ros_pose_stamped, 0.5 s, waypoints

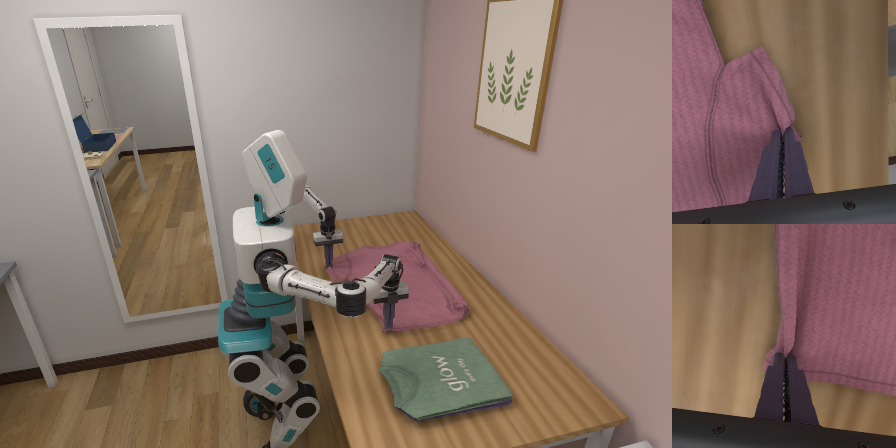R 455 -251 29, 0 0 -100, 100 1 0, 3. L 332 227 29, 0 1 -100, -100 -1 0, 3. Base. Camera 5 -1457 1050, 19 88 -43, 97 -23 -3
right_pose: {position: {x: 0.4551, y: -0.2512, z: 0.0291}, orientation: {x: -0.703, y: -0.711, z: -0.001, w: 0.001}}
right_gripper: {position: 0.0029}
left_pose: {position: {x: 0.3322, y: 0.2272, z: 0.0290}, orientation: {x: -0.710, y: 0.704, z: 0.003, w: 0.001}}
left_gripper: {position: 0.0033}
base: {forward: 0.0000, left: 0.0000, turn_left: 0.000}

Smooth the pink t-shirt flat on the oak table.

right_pose: {position: {x: 0.4541, y: -0.2510, z: 0.0298}, orientation: {x: -0.702, y: -0.712, z: -0.001, w: 0.002}}
right_gripper: {position: 0.0026}
left_pose: {position: {x: 0.3308, y: 0.2272, z: 0.0296}, orientation: {x: -0.709, y: 0.705, z: 0.001, w: 0.001}}
left_gripper: {position: 0.0024}
base: {forward: -0.1050, left: -0.0002, turn_left: 0.005}
